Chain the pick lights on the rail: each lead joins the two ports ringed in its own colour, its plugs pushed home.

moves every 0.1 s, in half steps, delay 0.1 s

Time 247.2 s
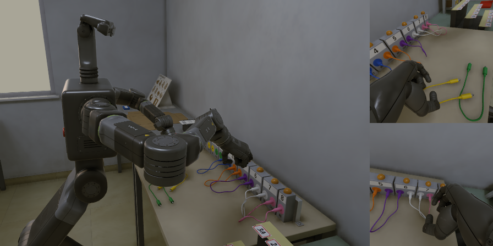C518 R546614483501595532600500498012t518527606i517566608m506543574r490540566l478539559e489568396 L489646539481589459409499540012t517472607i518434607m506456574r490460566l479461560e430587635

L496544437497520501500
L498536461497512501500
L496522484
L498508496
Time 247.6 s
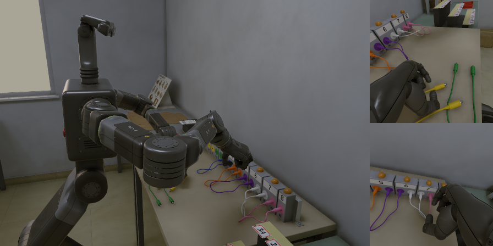C518 R546614483500595532600500499012t518527606i517566608m506543574r490540566l478539559e489568395 L488654527475588460414500551012t517472607i518434607m506456574r490460566l479461560e441594626

hold
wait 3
R498496503 L499498506
L499500506
hold
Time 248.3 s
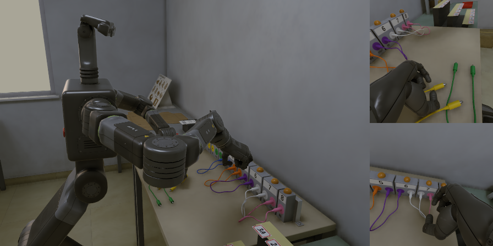C518 R546614483500595532600500498012t518527606i517566608m506543574r490540566l478539559e489568395 L488655527476588459414500551012t517472607i518434607m506456574r490460566l479461560e441595626

R498498503
hold
hold
L503512495t500497500i500503501
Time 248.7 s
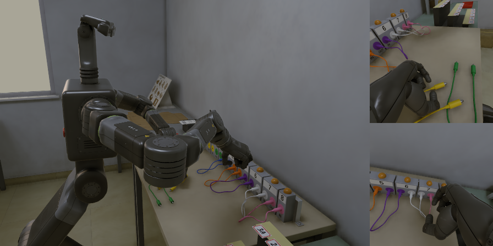C518 R546614483500595532600500498012t518527606i517566608m506543574r490540566l478539559e489568395 L488655527476588459414500551012t517472607i518434607m506456574r490460566l479461560e441595626

L508528491501502498500t500499499i500501500
L509538489t500495498i500505498m500500498r500500498l500500498
L507534492t500499500i500501500m499500500r499500500l501500500
L502526497t500497499i500504499m500500499r500500499l500500499
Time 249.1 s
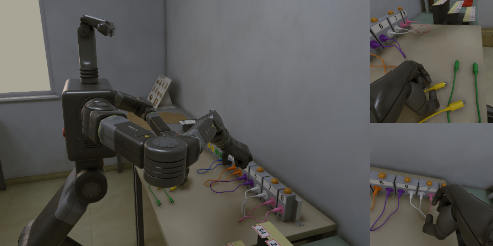C518 R546614483500595532600500498012t518527606i517566608m506543574r490540566l478539559e489568395 L490660526476588460415500552008t517470606i518436607m506456574r490460566l479461559e442597624

L498518499t500501501i500500501m500500501r500500501l500500501
L497510501t500499499i500503499
Lt500501501i500499501
hold
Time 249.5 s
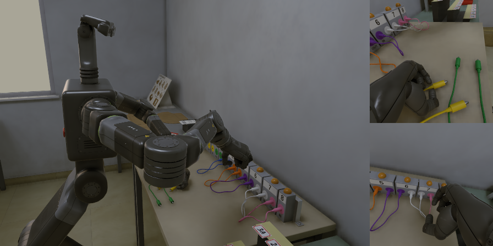C518 R546614483500595532600500498012t518527606i517566608m506543574r490540566l478539559e489568395 L490663525476588460415501552005t518468605i518439607m506457574r490460566l478461559e443599622

Lt500501502
Li499498502
Lt500496501i500504501
hold
Li500505500
Lt499498500i500505500
hold
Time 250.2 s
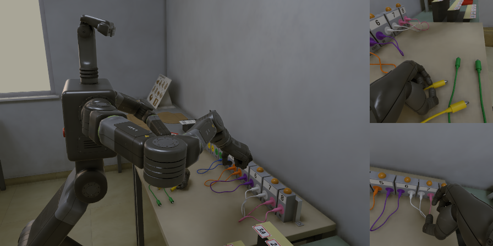C518 R546614483500595532600500498012t518527606i517566608m506543574r490540566l478539559e489568395 L490663525476588460415501552000t518464606i518442607m506457574r490460566l478461560e443599622

Lt499503500i500500501
Lt499499499i500502499m500500499r500500499l501500499
Lt500495497i501505497m500500497r500500497l501500497
R499498502 Lt501492496i502507496
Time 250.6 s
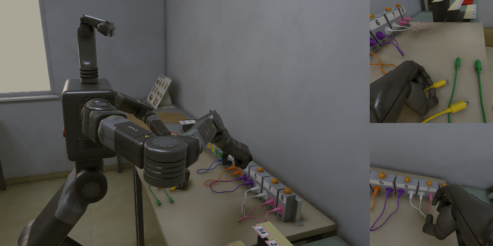C518 R546614483500595532600500498012t518527606i517566608m506543574r490540566l478539559e489568395 L490663525476588460415501552000t518465606i519445607m506457574r490460566l479461559e443599622

Lt500492496i501508496m500500497r500500497l501500497
Lm500500497r500500497
Li501507497m500500497r500500497l501500498
L499492502m500500497r500500497l500500498
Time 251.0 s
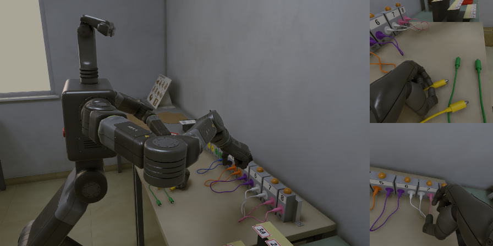C518 R546614483500595532600500498012t518527606i517566608m506543574r490540566l478539559e489568395 L490664525476588460415501552000t518463605i519447606m506456570r490460562l479461556e443599622

L499478502t500492497m500500497l500500498
L499452502t500493497i501506497m500500497r500499497l500499498
L496424502t501496499i501504499m500500497l500499498
L493398508502492501500t500497499m500499498e500452523
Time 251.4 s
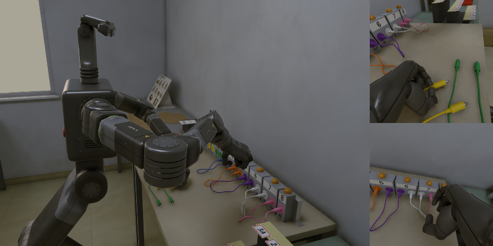C518 R546614483500595532600500498012t518527606i517566608m506543574r490540566l478539559e489568395 L490660525476588460415500552000t518463605i519447607m506456566r490460559l479461553e443598623

L487376513504482505500r499499499l500499499e497442528
L483364518505472508500t500495498m500499499
L479360520505466510500t501494497i501505497r500499499l500499499
L479362520504462512500t501493497i501506497r500498499
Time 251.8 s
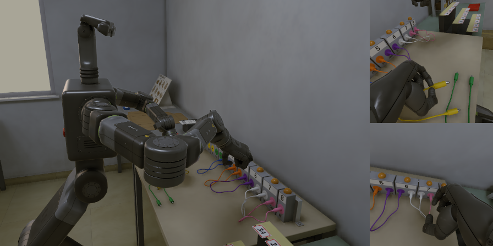C518 R546614483500595532600500498012t518527606i517566608m506543574r490540566l478539559e489568395 L489638527478589459410497543000t517463606i519447608m506455564r490459557l478459551e442588628

L481362519504458512500t501492496i501507496e512426512
L480360521503454514500t501491495i501508495e516414508
L480360521502452515500t501490495i501509495e519404500
L480360521501450517500
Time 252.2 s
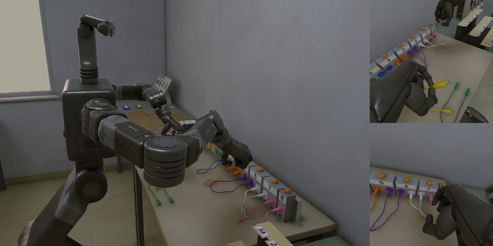C518 R546614483500595532600500498012t518527606i517566608m506543574r490540566l478539559e489568395 L485611531483588456402489516000t517463606i521447608m506455563r490457556l478459551e443575631

L483360520501448517500
L502378524500444519500
L536404529498438520500
L574448535494434522500
